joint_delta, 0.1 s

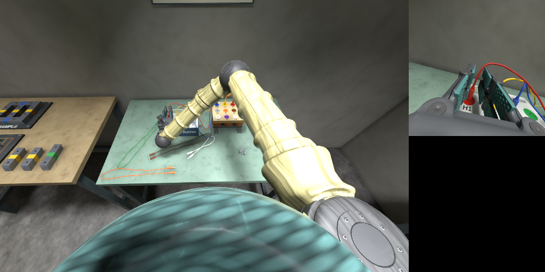R joints 90 9 45 95 5 99 136, 856 4 147, 97 -25 -1, -25 -97 0, 18. Torso joints 788. Base. Head -16 53. Camera 121 -21 808, 58 -17 -80, -28 -96 0

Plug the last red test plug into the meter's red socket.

R500499500502500503500499 B500500500 E500500
